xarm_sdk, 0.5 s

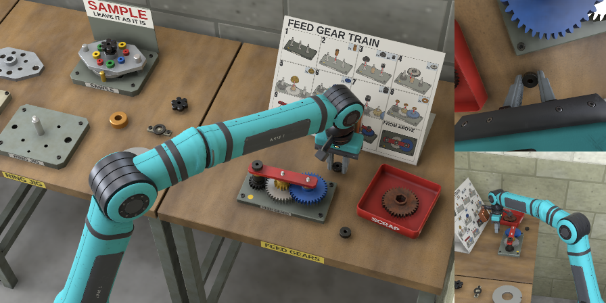R 665 -522 25, 0 0 -100, 2 100 0, 27. Camera -524 -809 1565, 57 29 -77, 36 -93 -8
arm.set_servo_cartesian([665.0, -522.0, 25.4, 180.0, -0.2, 178.8])
arm.set_gripper_position(206)

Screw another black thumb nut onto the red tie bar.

arm.set_servo_cartesian([637.4, -494.1, 123.2, 179.9, -0.1, 233.7])
arm.set_gripper_position(175)
